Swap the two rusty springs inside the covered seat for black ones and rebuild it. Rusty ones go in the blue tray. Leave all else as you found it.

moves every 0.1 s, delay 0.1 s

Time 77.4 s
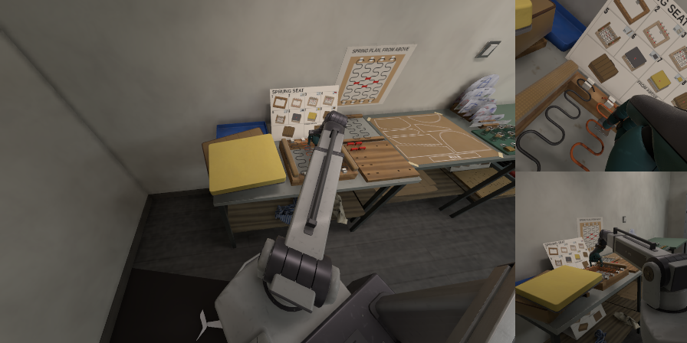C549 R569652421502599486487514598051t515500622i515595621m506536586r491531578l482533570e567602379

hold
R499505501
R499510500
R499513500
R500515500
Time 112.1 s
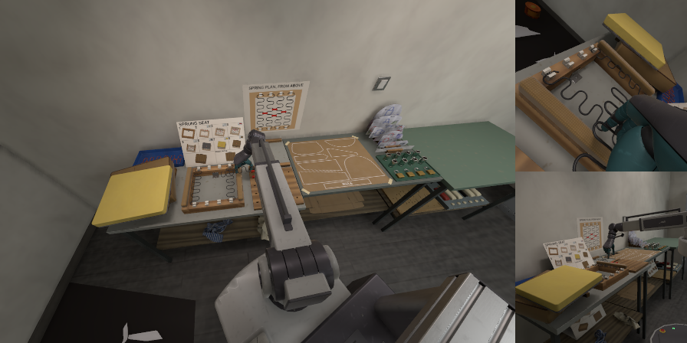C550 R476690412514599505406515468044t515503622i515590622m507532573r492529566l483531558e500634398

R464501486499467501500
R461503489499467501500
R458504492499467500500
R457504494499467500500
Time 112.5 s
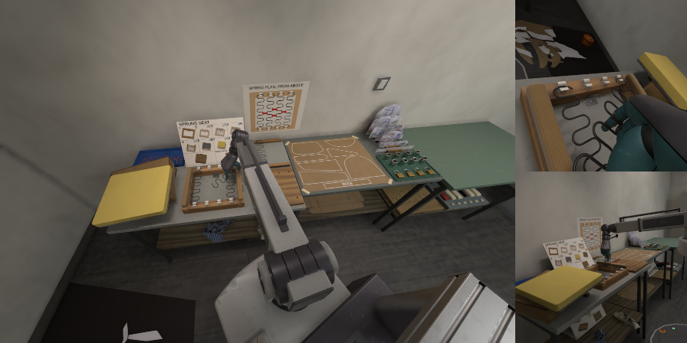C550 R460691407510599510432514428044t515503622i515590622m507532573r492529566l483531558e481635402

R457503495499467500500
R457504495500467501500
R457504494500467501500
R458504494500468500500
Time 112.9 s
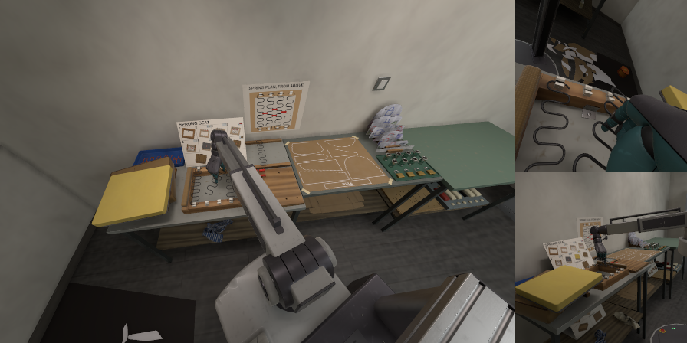C550 R440694401503599513474514404044t515503622i515590622m507532573r492529566l483531558e456637401

R459504495500470500500
R466507496499474500500
R475510496499480500500
R486512498500489501500
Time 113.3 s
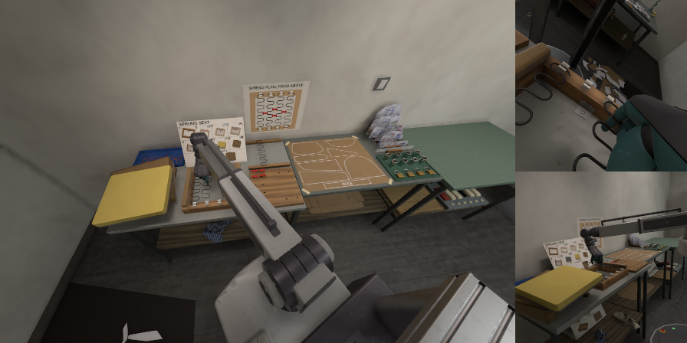C550 R427696402499599513511513401044t515503622i515590622m507532573r492529566l483531558e437639403

R496512500
R501508501
R501503501
hold
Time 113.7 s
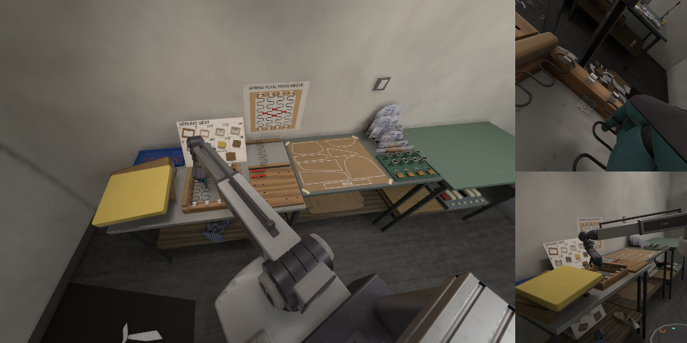C550 R425700398497599513515513402044t515503622i515590622m507532573r492529566l483531558e434643399

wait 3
R501499501
hold
hold
R501500500
hold
hold
R501503499
R502507498
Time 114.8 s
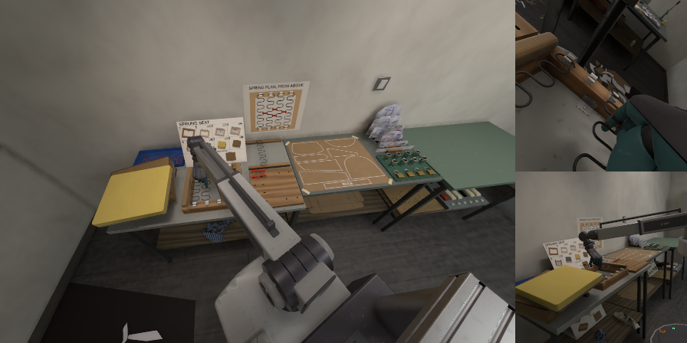C550 R426699402497599513514514402044t515503622i515590622m507532573r492529566l483531558e436642403

R502510498500501500500
R502510499
R502510499
R501509500
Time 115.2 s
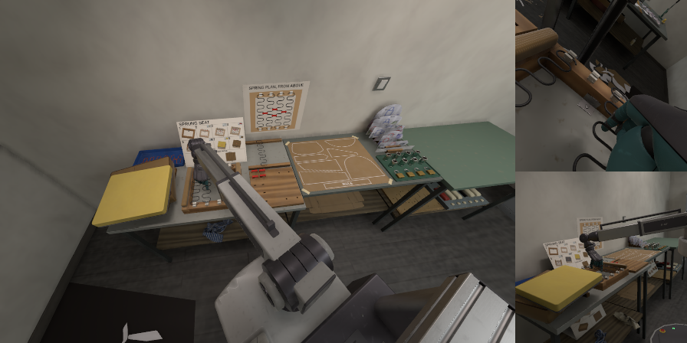C550 R427703401498599513513514402044t515503622i515590622m507532573r492529566l483531558e436646402

R500507501
R500505501t501507501i500496501
R501504500t500502500i500499500r500500499
Rt500499500i500499500r500500501l500500501
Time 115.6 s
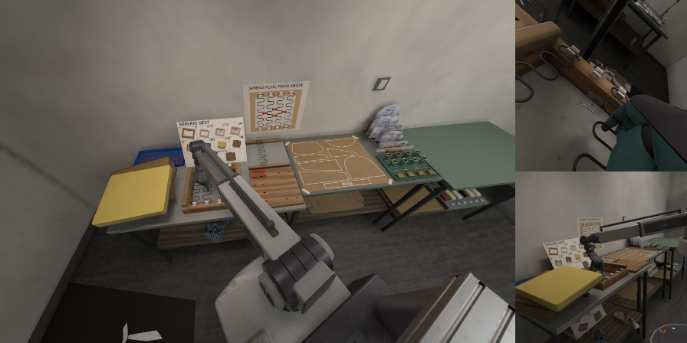C550 R427706401498599513513514402044t515503622i515591622m507532573r492529566l483531558e436648402

Ri500499500r499500500l500500499
Rt500499500i500501500r500500499l501500500
Rt500499500r500500499l501500500
Rt500498500i500502500
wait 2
Rm500501505r500500503l500500502
Ri500501500m500502509r500500505l500499506
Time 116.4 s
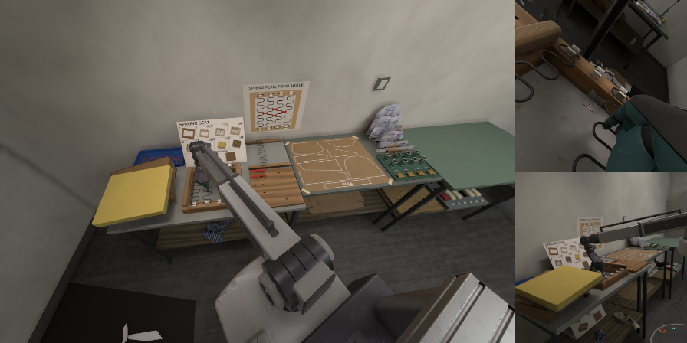C550 R427707401498599513513514402049t515499622i515594621m507532573r492529566l483531558e437649402

Ri500502500m500503509r500500506l499500508
R500495501m499503508r499500505l499500505
R500488501r499501503l500501503
R500480500m500501503r499501503l500501502
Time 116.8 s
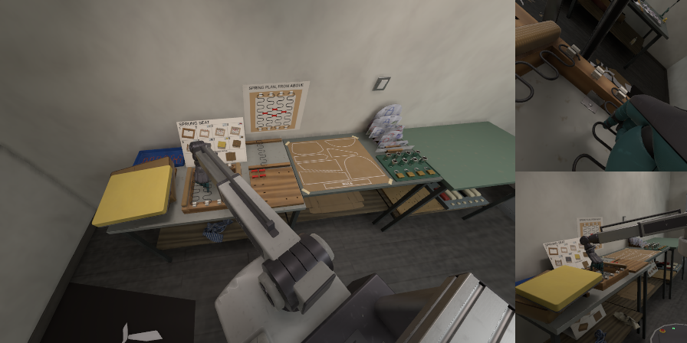C550 R427705401498599513513514402051t515499622i515595621m506535584r492529573l482531565e436647402

R502475501500501500500m500501502l500501502
R509475502500506500500r500501503l500501502
R519477503500513500500r500501502l500501502
R532485505500524500500r500501502l500501504
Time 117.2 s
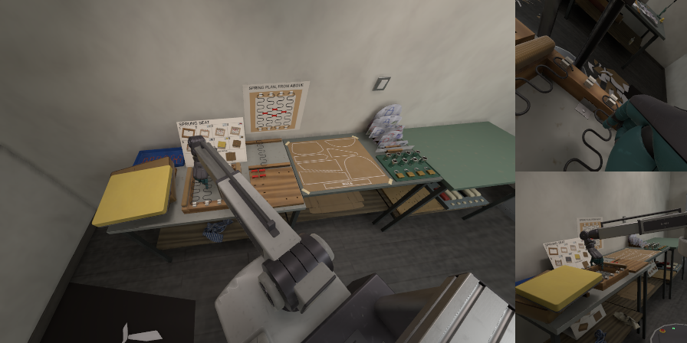C550 R428697401498599514510514401052t515499622i515596621m506536586r491530576l482532567e438640402

R543492507500533500500
R551496509500538500500l500500502
R555497509500541500500
R557497509500542500500
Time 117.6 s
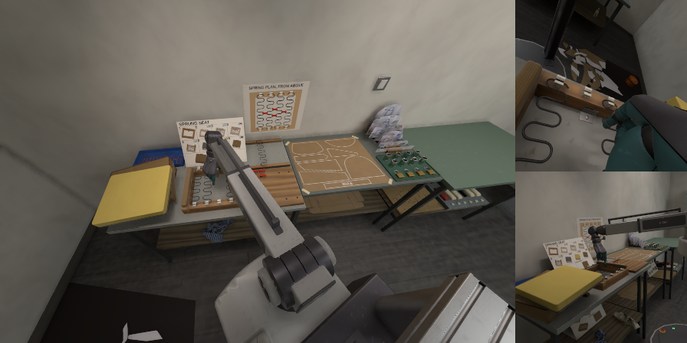C550 R448692404505599513460514409052t515499622i515596621m506537587r491531578l482532570e469636402

R556497510500543500500
R554498514500544500500
R552499518500545499500
R551499522500547499500
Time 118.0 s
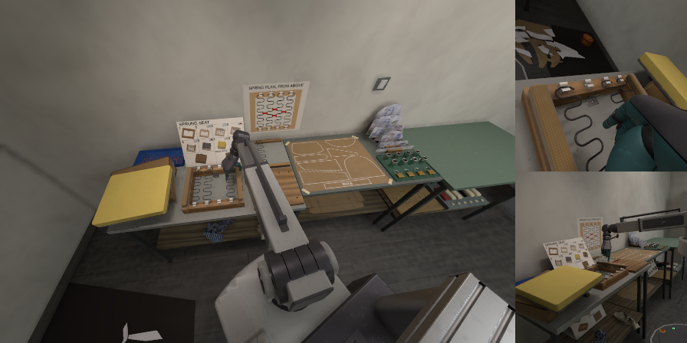C550 R471691409511599507414513451052t515499622i515596621m506537587r491531578l482532570e498635398

R549500525500548500500
R548500526500548500500
R548500527500547499500
R547501527501547499500
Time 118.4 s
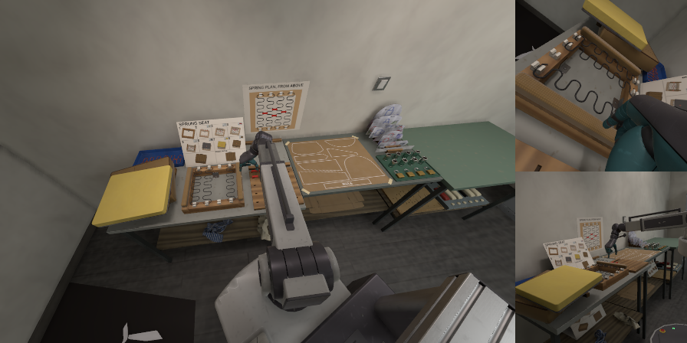C550 R489691418513599498401513509052t515499622i515596621m506537587r491531578l482532570e514634395

R544501528501545499500t500501500i500499500
R533503537501540499500
R521506549501534499500
R509508558500528498500
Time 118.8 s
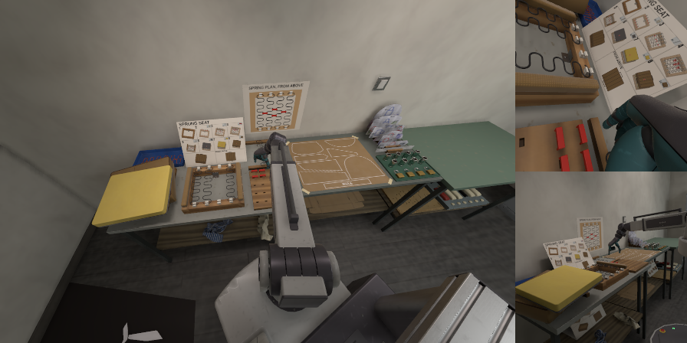C550 R507691432508599490431513571051t515500622i515595621m506537587r491531578l482532570e526635398

R502509562500524498500
R497509564501522499500
R496509563501521499500
R496509562501520499500
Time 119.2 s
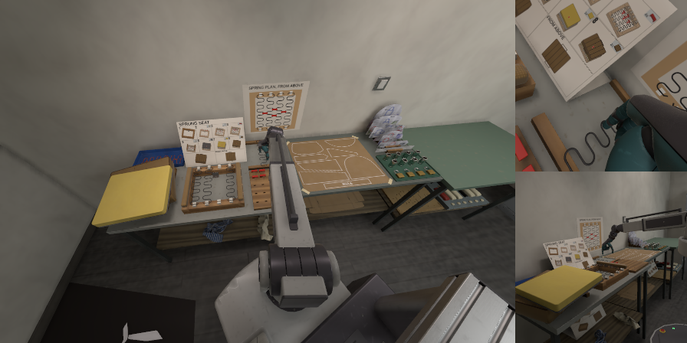C550 R507695454505599487459514590051t515500622i515595621m506537587r491531578l482532570e521639416

R496510559501519499500
R496516546501515499500
R496521531501510499500
R497521515
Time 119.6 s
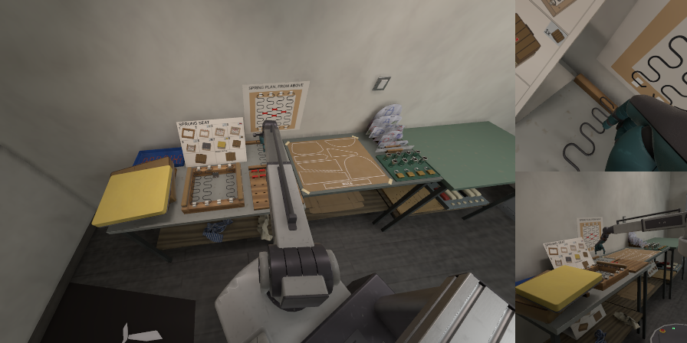C550 R506701476501599486483514597051t515500622i515595621m506537587r491531578l482532570e516645433

R498516505501501499500
R498509501
hold
hold
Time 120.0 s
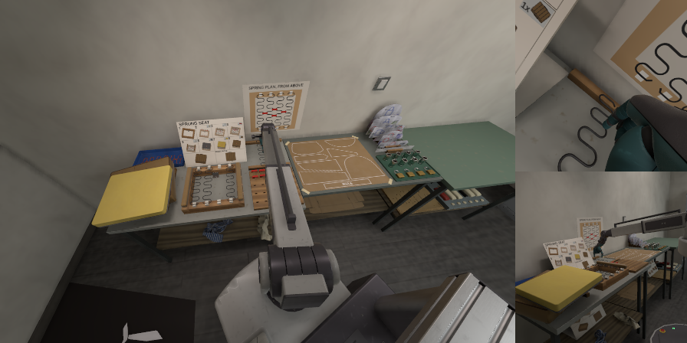C550 R505706478502599486485514598051t515500622i515595621m506537587r491531578l482532570e515649434

hold
hold
hold
R499500500
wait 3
R499505501
R497509501
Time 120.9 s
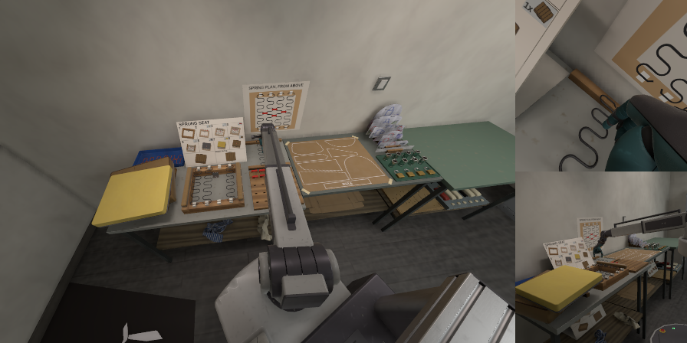C550 R505706478502599487485514598051t515500622i515595621m506537587r491531578l482532570e515649434

R497513501
R498514501500500499500
R499515501
R499514500
